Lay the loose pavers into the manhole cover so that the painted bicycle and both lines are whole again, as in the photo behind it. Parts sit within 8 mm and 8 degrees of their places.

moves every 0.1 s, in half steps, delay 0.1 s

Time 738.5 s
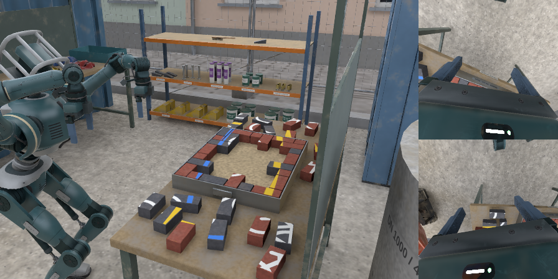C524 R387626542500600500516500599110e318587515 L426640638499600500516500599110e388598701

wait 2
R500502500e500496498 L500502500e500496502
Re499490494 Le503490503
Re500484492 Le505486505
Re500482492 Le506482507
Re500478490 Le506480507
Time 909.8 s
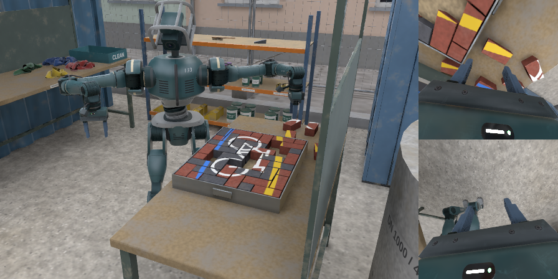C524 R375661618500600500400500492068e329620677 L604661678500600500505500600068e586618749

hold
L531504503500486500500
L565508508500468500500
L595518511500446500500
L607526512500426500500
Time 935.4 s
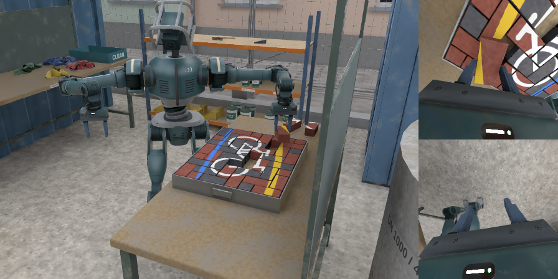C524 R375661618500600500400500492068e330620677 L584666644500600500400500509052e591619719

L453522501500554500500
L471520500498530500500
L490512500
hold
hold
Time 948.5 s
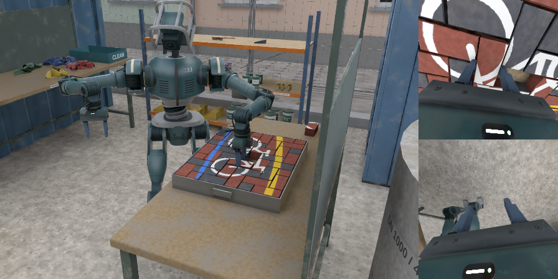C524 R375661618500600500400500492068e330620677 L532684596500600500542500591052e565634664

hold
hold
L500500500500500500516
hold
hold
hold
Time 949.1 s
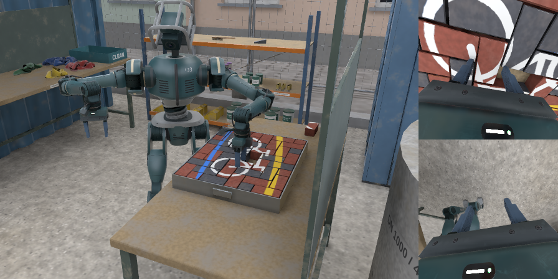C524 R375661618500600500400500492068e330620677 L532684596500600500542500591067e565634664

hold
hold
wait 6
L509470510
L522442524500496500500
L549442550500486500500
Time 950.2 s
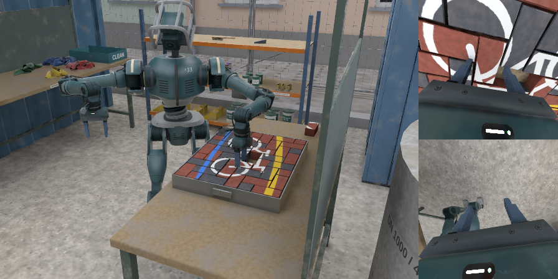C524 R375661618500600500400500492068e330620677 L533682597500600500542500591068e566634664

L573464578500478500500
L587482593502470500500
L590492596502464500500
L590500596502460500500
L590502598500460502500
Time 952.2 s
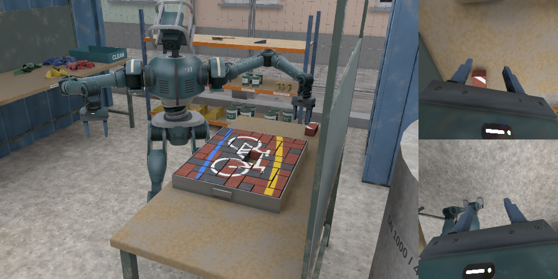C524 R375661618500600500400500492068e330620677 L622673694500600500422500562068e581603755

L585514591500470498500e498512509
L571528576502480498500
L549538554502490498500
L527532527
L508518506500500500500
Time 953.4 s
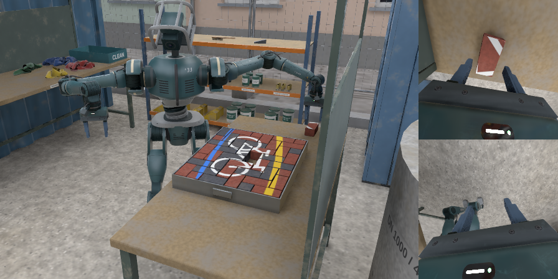C524 R375661618500600500400500492068e330620677 L642681716500600500410500543068e582606756

L500530498
L500534498500504500500
L500530498
L500522500
L500512500
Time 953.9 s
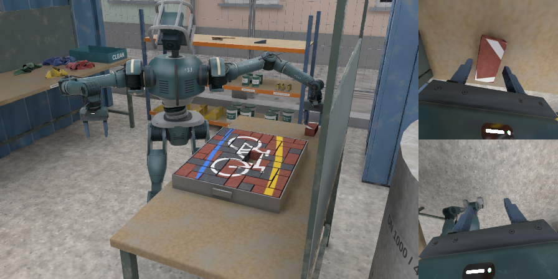C524 R375661618500600500400500492068e330620677 L642688716500600500412500547068e583608754

L498508500
hold
hold
L500500500500500500473
hold
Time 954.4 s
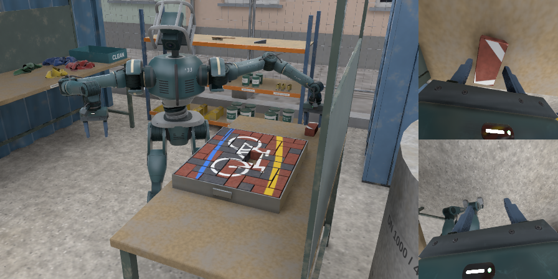C524 R375661618500600500400500492068e330620677 L642690716500600500412500547068e583609754

hold
hold
hold
hold
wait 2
L500468500
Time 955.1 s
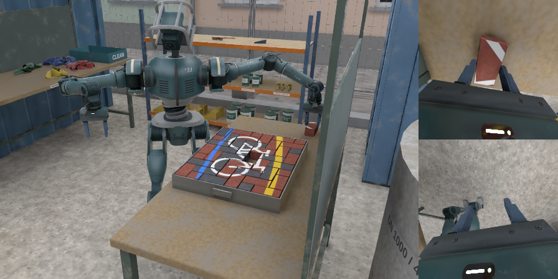C524 R375661618500600500400500492068e330620677 L642690716500600500412500547052e583609753

L500432498e489486517
L490402490e485478522
L478390476e486472518
L454410451e487472513
L434440427500498500500e491478506
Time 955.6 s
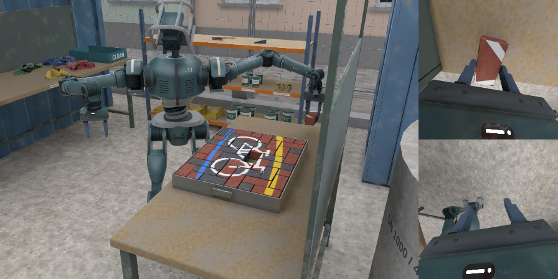C524 R375661618500600500400500492068e330620677 L639670713500600500412500547052e581604757

L420472412e499490496
L417486408
L415496407498498500500
L415498407
L415498409
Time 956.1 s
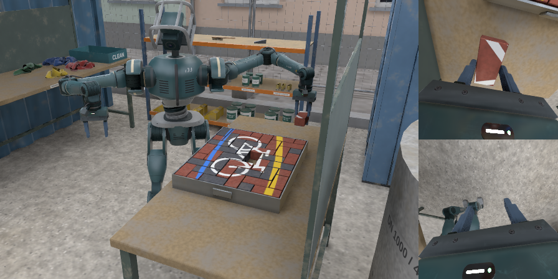C524 R375661618500600500400500492068e330620677 L618665690500600500411500545052e581601755

L415496407
L415496407498498502500
L415496409
L416496411
L413498409500498500500
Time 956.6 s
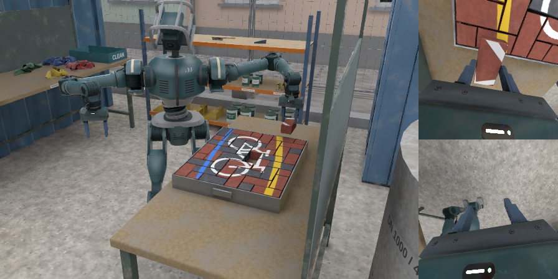C524 R375661618500600500400500492068e330620677 L596665665500600500410500544052e587606741

L413498407
L415496409
L415496409
L415496409498498500500e490550387
L415498409e477544384
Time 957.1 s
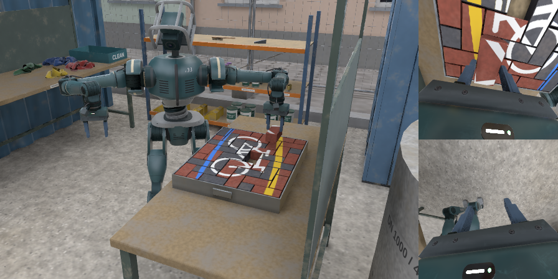C524 R375661618500600500400500492068e330620677 L573665641500600500410500543052e591622715

L415496409e467536382
L416504411500498502500e458532389
L418506412e451524394
L432518429
L449526448
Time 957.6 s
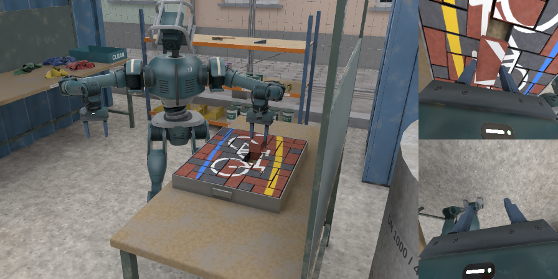C524 R375661618500600500400500492068e330620677 L552667617500600501409500542052e582631685

L475522473
L492512492
hold
hold
hold
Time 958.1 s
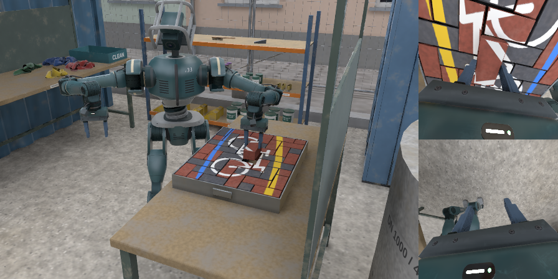C524 R375661618500600500400500492068e330620677 L547671612500600500409500542052e577634678

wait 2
L499506504
L497516507
L497518505500502500500
L498514500
L500518500
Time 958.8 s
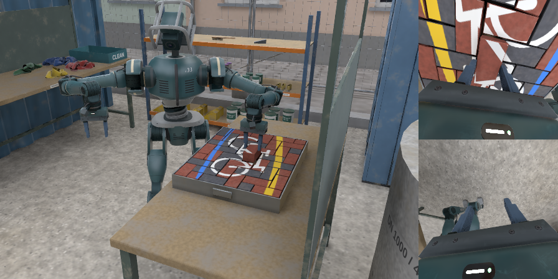C524 R375661618500600500400500492068e330620677 L547675613500600500409500542052e578635679

L500524500
L500526500
L500524500
L498520500
L498514502
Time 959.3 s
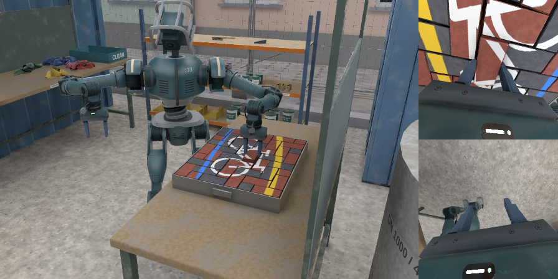C524 R375661618500600500400500492068e330620677 L547682612500600500409500542052e577637680

L500508502
L500504500
hold
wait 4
L500494500
hold
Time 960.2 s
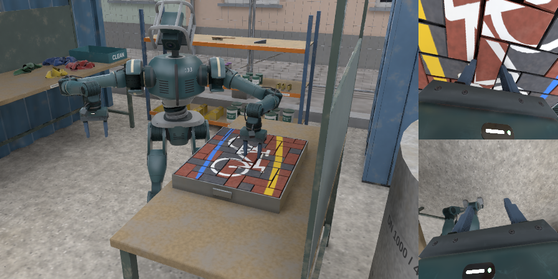C524 R375661618500600500400500492068e330620677 L547684613500600500409500542052e577638680

hold
hold
L500500500500500500516
hold
hold
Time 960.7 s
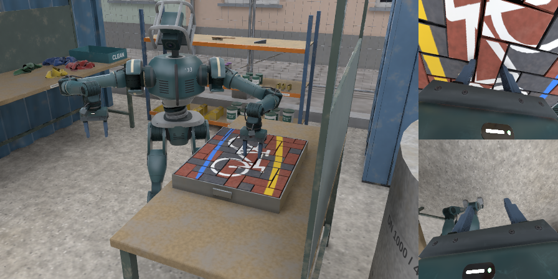C524 R375661618500600500400500492068e330620677 L547684612500600500409500542060e577638680

hold
hold
L500500502
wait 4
L500466500500510500522
L498432500500524500500
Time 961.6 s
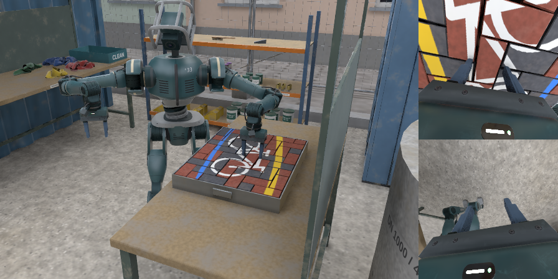C524 R375661618500600500400500492068e330620677 L547684613500600500409500543068e577638680

L498416502500550498500
L499420504500576498500
L498420509500588500500e507450496
L496420511500590500500e511438502
L496420517500590500500e509436502
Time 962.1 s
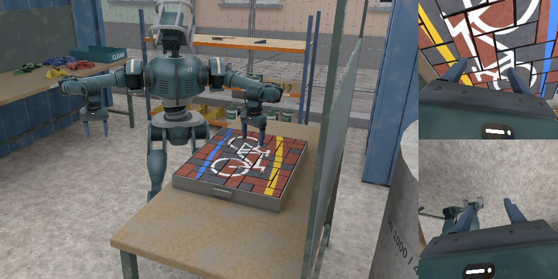C524 R375661618500600500400500492068e330620677 L546664614500600500442500582090e578630678

L494424526502588500500e510440508
L488434538500588500500e511450520
L485446551500590500500e515454527
L480468564500590500500e519472537
L478486573500586500500
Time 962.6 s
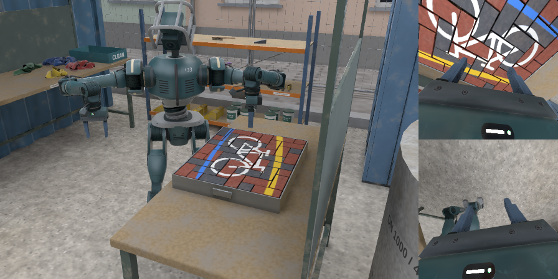C524 R375661618500600500400500492068e330620677 L544646622500600500521500598090e582615682

L478498573502570500500
L480502566502550500500
L487506542500526500500
L495508515
hold
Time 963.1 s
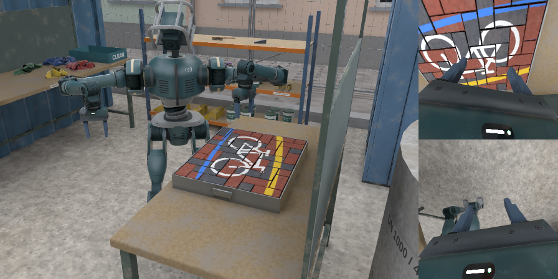C524 R375661618500600500400500492068e330620677 L539645639500600499569500572090e586614692

hold
hold
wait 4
L500502498
hold
hold
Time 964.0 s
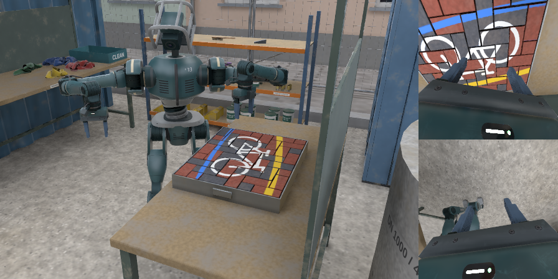C524 R375661618500600500400500492068e330620677 L539645639500600500569500572090e586614692

hold
hold
hold
hold
hold
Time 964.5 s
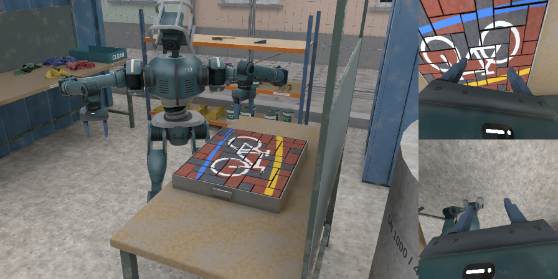C524 R375661618500600500400500492068e330620677 L539646639500600500569500572090e586615692

hold
hold
hold
hold
hold
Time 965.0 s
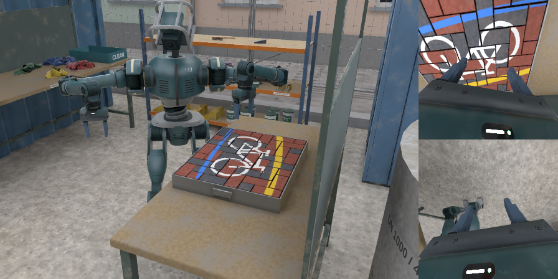C524 R375661618500600500400500492068e330620677 L539645639500600500569500572090e586615692

done
